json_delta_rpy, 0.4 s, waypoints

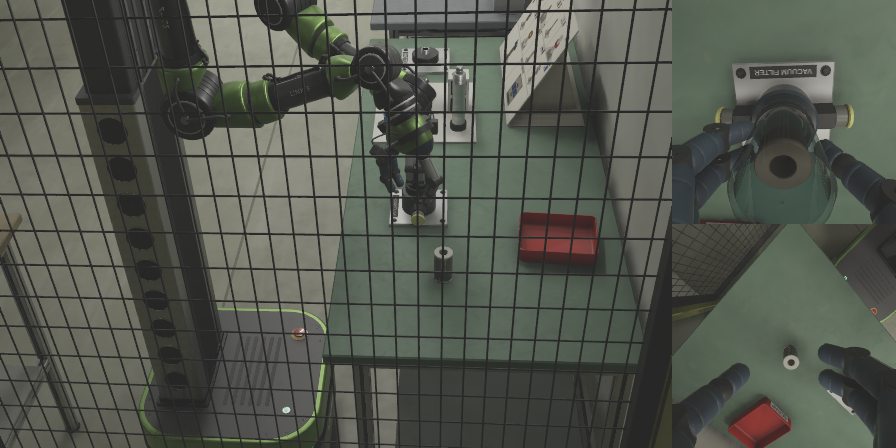R 480 -290 286, 0 -1 -100, -77 64 0, 55, tips 0 -37 145, 12 35 146, -12 35 146. L 486 21 107, 1 -1 -100, 13 99 -1, 47, tips 0 33 144, 12 -31 146, -12 -31 146. Base. Camera 527 -1562 1222, -11 78 -62, 99 9 -6

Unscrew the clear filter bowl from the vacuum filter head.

{"right": {"position": {"x": 0.0, "y": -0.9, "z": -0.2}, "rotation": {"roll": 0.4, "pitch": -0.1, "yaw": -0.7}, "thumb": {"thumb_x": 0.0, "thumb_y": -0.8, "thumb_z": 0.1}, "index": {"index_x": 0.0, "index_y": -0.2, "index_z": 0.6}, "middle": {"middle_x": 0.0, "middle_y": -0.2, "middle_z": 0.6}}, "left": {"position": {"x": 0.0, "y": 0.0, "z": 1.5}, "rotation": {"roll": 0.3, "pitch": 0.2, "yaw": 61.3}, "grip": 0.26, "thumb": {"thumb_x": 0.0, "thumb_y": -35.3, "thumb_z": -13.8}, "index": {"index_x": 0.0, "index_y": 27.0, "index_z": -8.0}, "middle": {"middle_x": 0.0, "middle_y": 27.0, "middle_z": -8.0}}, "base": {"forward": 0.1, "left": 0.5, "turn_left": 0.0}}
